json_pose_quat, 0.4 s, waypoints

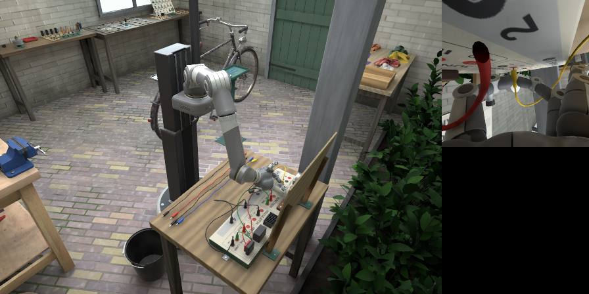R 668 -134 60, 48 70 -53, -76 64 15, 6, tips 0 -17 157, 30 112 167, 0 12 159, -30 111 167. Base. Camera 973 -1177 1039, -43 68 -59, 84 54 1
{"arm": {"position": [0.668, -0.134, 0.060], "rotation": [0.409, -0.336, 0.806, 0.264], "gripper": 0.006, "thumb": [0.000, -0.017, 0.157], "index": [0.030, 0.112, 0.167], "middle": [0.000, 0.012, 0.159], "ring": [-0.030, 0.111, 0.167]}, "base": [0.000, 0.000, 0.000]}

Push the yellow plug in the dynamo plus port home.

{"arm": {"position": [0.670, -0.132, 0.062], "rotation": [0.240, -0.351, 0.890, 0.164], "gripper": 0.018, "thumb": [0.000, -0.022, 0.159], "index": [0.030, 0.124, 0.156], "middle": [0.000, 0.020, 0.160], "ring": [-0.030, 0.125, 0.156]}}
